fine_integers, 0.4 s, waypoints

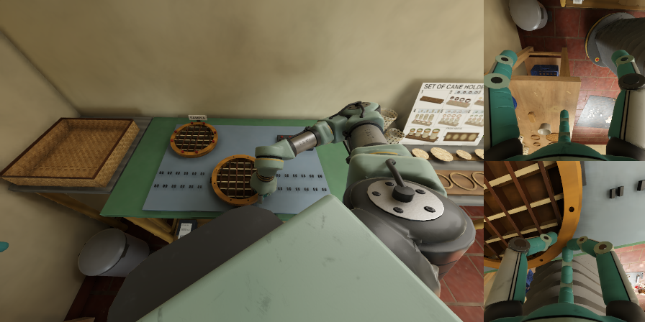R 293 -246 51, 1 0 -100, -97 -23 -1, 13, tips 0 -20 147, 6 10 142, -6 10 142. L 359 402 317, 0 0 -100, 0 -100 0, 142, tips 0 82 147, 71 -41 147, -71 -41 147. Base. Head -30 53. Camera 89 -37 644, 52 -31 -80, -51 -86 0
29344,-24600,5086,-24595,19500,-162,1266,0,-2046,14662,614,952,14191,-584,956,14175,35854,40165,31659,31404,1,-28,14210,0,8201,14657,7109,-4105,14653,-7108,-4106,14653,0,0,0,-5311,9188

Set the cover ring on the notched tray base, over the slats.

29339,-24606,4368,-24554,19463,-146,0,0,81,13583,-286,-449,13292,216,-443,13375,35838,40176,31658,31410,-1,-9,14210,0,8202,14656,7110,-4105,14652,-7109,-4106,14652,14,-2,5,-5304,9188
